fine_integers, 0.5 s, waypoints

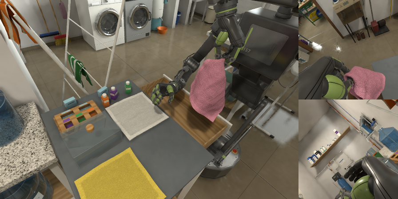R 609 -89 1029, 60 79 12, 73 -60 32, 24, tips 15 28 124, 21 66 125, 4 67 125, -12 68 122, -28 70 109. L 479 1 1213, 14 -14 -98, 27 -95 17, 0, tips 22 -52 118, 21 -68 125, 5 -43 123, -13 -50 121, -28 -52 109. Base. Camera 982 231 1495, -48 -53 -70, -78 62 6
60879,-8916,102927,-14883,-10693,-19764,2406,1546,2756,12389,2062,6596,12505,386,6728,12486,-1212,6796,12162,-2775,6970,10910,47872,88,121253,29472,4212,1821,0,2210,-5228,11790,2092,-6783,12473,470,-4279,12277,-1298,-5004,12139,-2780,-5232,10948,0,0,0

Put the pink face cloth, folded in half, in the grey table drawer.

59232,-7474,102039,-13748,-8050,-20389,2607,1545,2605,12392,2061,6670,12490,386,6728,12586,-1214,6788,12165,-2766,6953,10908,47843,182,121266,29467,4231,1818,0,1959,-6718,10877,2030,-5299,12046,489,-3688,11899,-1298,-4998,12140,-2776,-5275,10948,-6,-4,1
